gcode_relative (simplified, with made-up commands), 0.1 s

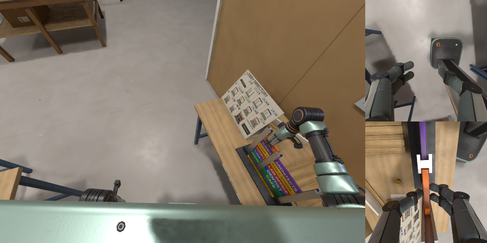R 446 -452 265, -2 5 -100, -34 94 5, 11, tips 0 -14 146, 12 14 146, -12 14 147. L 152 252 241, 0 3 -100, -4 -100 -3, 49, tips 0 34 146, 12 -32 146, -12 -32 146. Base. Camera 122 0 942, 55 1 -83, 2 -100 0

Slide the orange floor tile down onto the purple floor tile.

T1 G91 G1 X-3.5 Y10.8 Z8.3 A0.0 B0.0 C0.0 S25.4
T1 M100 (thumb) 0.0 -3.2 0.3
T1 M100 (index) 0.0 2.3 0.5
T1 M100 (middle) 0.0 2.3 0.5
T2 G91 G1 X0.0 Y0.0 Z0.0 A0.0 B0.0 C0.0 S49.6
